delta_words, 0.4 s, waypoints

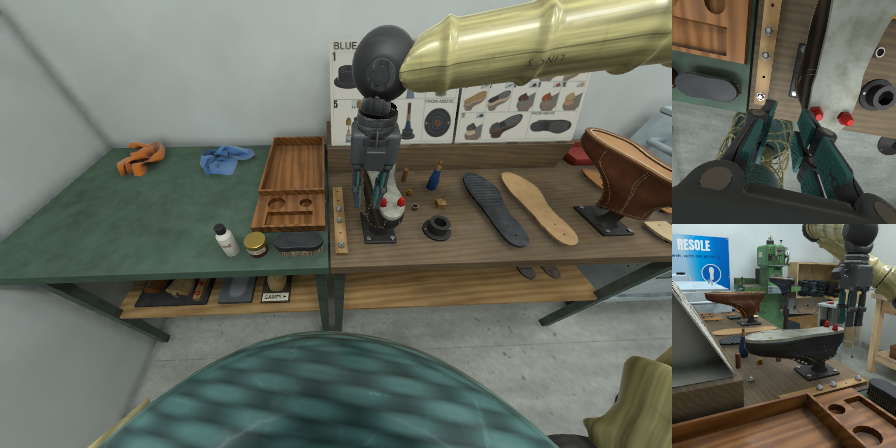R 67 318 367, 1 100 0, 100 -1 -6, 29. Camera 502, 0 75 66, 100 0 0

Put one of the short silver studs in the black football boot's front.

R left 52 down 67 near 10 ccw 36
